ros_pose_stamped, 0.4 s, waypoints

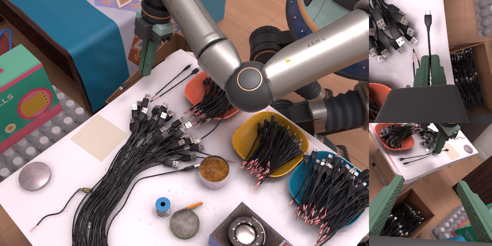R 460 -146 225, 10 87 -49, 93 9 35, 80. L 520 141 76, 24 21 -95, 68 -73 1, 2. Camera 422 748 756, 1 -56 -83, -100 0 -1
right_pose: {position: {x: 0.4604, y: -0.1455, z: 0.2250}, orientation: {x: -0.515, y: -0.693, z: -0.437, w: 0.253}}
right_gripper: {position: 0.0800}
left_pose: {position: {x: 0.5204, y: 0.1409, z: 0.0755}, orientation: {x: -0.917, y: -0.364, z: -0.153, w: 0.056}}
left_gripper: {position: 0.0021}

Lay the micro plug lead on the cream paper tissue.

left_pose: {position: {x: 0.5754, y: 0.1987, z: 0.0943}, orientation: {x: -0.893, y: -0.419, z: -0.152, w: 0.064}}
left_gripper: {position: 0.0000}
